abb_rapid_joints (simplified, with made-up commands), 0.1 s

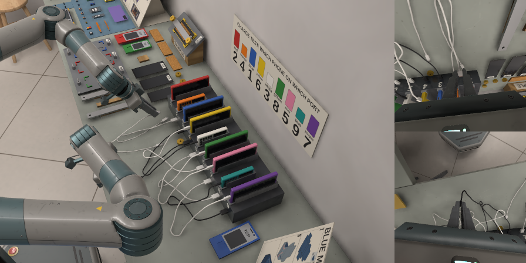R joints 87 29 -103 133 -114 90 -55, 474 -114 102, 25 -9 -97, 33 94 0, 7. L joints 80 41 -99 112 -135 72 -97, 678 198 80, 53 2 -85, -4 100 0, 15. Torso joints 742. Base. Camera 435 -801 1122, 26 60 -75, 92 -40 0
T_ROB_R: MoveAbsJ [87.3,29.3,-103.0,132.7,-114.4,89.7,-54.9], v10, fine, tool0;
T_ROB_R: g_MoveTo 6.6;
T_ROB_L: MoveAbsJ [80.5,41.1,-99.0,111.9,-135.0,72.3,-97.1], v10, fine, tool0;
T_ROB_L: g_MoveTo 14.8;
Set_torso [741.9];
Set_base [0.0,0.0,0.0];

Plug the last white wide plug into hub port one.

T_ROB_R: g_MoveTo 0.0;
T_ROB_L: MoveAbsJ [78.6,44.7,-99.9,108.9,-136.8,66.1,-101.8], v300, fine, tool0;
T_ROB_L: g_MoveTo 0.0;
Set_base [0.1,0.0,0.0];
